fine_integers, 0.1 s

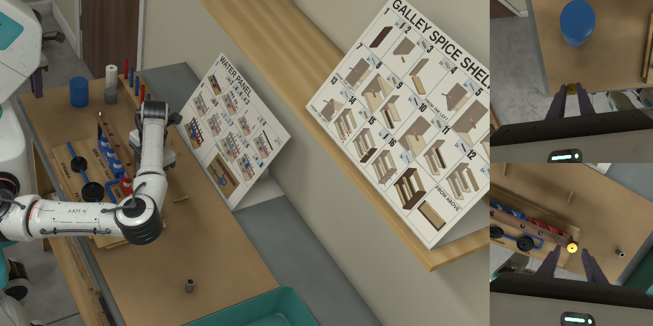R 432 -162 188, 0 -1 -100, 27 -96 1, 53. L 307 449 77, 0 0 -100, 4 -100 0, 25. Base. Camera -77 -1211 1452, 44 57 -69, 87 -48 15
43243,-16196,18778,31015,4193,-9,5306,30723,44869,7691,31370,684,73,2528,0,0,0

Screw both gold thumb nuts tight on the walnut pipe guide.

43265,-16211,18765,31020,4193,-10,5306,32271,42015,11461,31316,2049,9,0,-6,0,0
